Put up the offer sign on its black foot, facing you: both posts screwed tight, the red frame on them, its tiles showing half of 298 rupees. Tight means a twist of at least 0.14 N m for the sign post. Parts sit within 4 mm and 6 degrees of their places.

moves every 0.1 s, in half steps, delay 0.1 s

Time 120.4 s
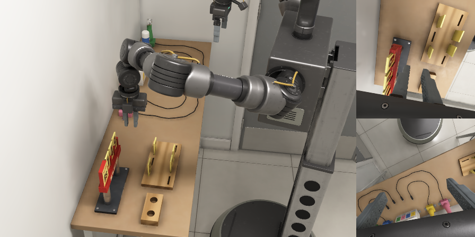C540 R544708626500600500469500405110e582624678 L467747533499600499600501490022e498660483

L585494518
L565498514
L537500507
L516500503
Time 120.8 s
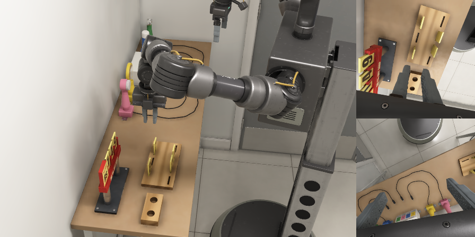C540 R544708626500600500469500405110e582624678 L481746536499600499600501490022e499659480

hold
hold
hold
hold
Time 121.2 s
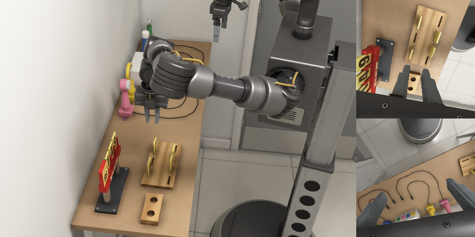C540 R544708626500600500469500405110e582624678 L481746536500600499600500490022e499659480

hold
hold
hold
hold
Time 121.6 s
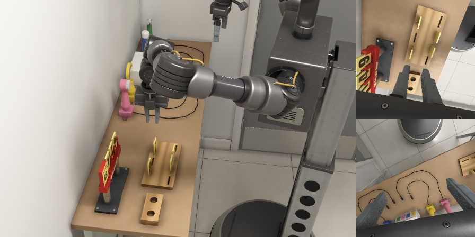C540 R544708626500600500469500405110e582624678 L481746536500600499600500490022e499659480

hold
hold
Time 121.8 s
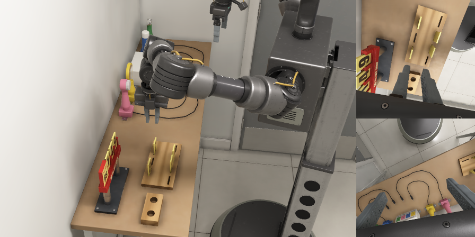C540 R544708626500600500469500405110e582624678 L481746536500600499600500490022e499659480

L500500500
done
